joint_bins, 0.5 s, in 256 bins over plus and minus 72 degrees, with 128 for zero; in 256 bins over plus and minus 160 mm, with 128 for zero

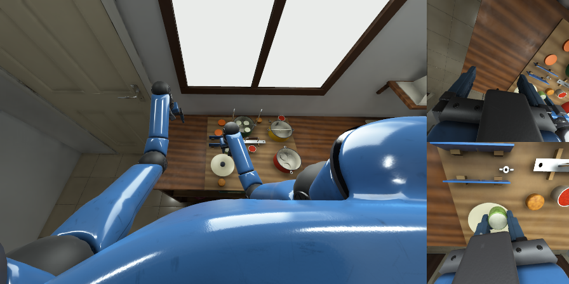R joints -2 3 99 0 -102 6, 454 -200 96, 0 1 -100, -7 -100 -1, 39. L joints -14 40 70 0 -110 14, 634 74 246, 0 0 -100, 0 -100 0, 94. Torso joints 785. Base. Camera 94 -17 893, 48 -13 -87, -25 -97 0

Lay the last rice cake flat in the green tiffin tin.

147 156 97 128 131 157 105 128 128 128 128 128 128 255 128 128 128 128
